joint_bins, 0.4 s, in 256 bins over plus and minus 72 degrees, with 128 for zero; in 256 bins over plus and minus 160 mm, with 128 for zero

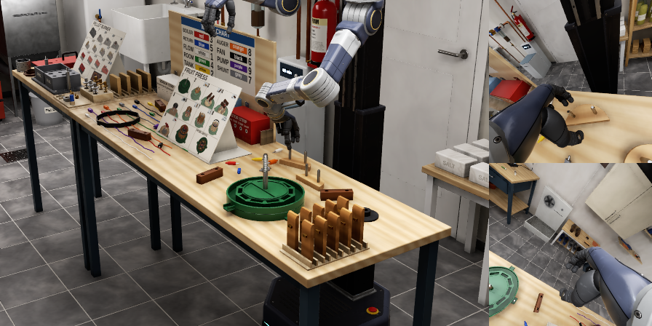R joints 10 109 -71 86 71 -101 73, 492 25 535, 0 0 -100, 100 0 0, 41, tips 15 19 124, 24 75 125, 6 75 125, -10 40 66, -21 39 60. L joints 16 54 -115 89 93 -61 -68, 184 -12 94, -12 16 -98, 79 61 1, 62, tips 15 -8 124, 24 -85 125, 6 -85 125, -9 -41 66, -21 -39 59. Torso joints 790. Base. Camera 1638 1921 979, -50 -78 -37, -84 55 -1

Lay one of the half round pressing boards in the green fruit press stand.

128 128 128 128 128 128 128 111 128 128 128 128 128 128 128 128 128 128 128 128 128 128 128 112 124 134 117 130 124 122 164 128 128 128 128 128 128 128 128 128 128 128 128 128 128 128 128 128 128 128
